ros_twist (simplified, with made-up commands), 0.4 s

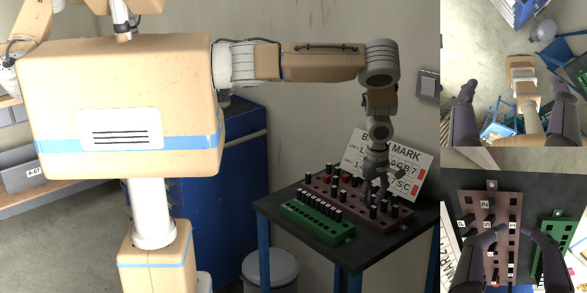R 143 -618 78, 0 1 -100, -64 77 1, 21, tips 0 -19 146, 0 18 147. L 397 99 388, 0 0 -100, 0 -100 0, 126, tips 0 75 146, 0 -74 147. Base. Camera -1059 -342 859, 89 11 -44, 9 -99 -8

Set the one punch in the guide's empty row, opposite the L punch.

right_twist: {linear: {x: 0.000, y: -0.004, z: -0.059}, angular: {x: -0.01, y: 0.00, z: 0.00}}
right_gripper: {position: 0.021}
right_thumb: {thumb_x: 0.000, thumb_y: 0.000, thumb_z: 0.000}
right_index: {index_x: 0.000, index_y: 0.000, index_z: 0.000}
left_twist: {linear: {x: 0.000, y: 0.000, z: 0.000}, angular: {x: 0.00, y: 0.00, z: 0.00}}
left_gripper: {position: 0.126}
left_thumb: {thumb_x: 0.000, thumb_y: 0.000, thumb_z: 0.000}
left_index: {index_x: 0.000, index_y: 0.000, index_z: 0.000}
cmd_vel: {linear: {x: 0.000, y: 0.000}, angular: {z: 0.000}}
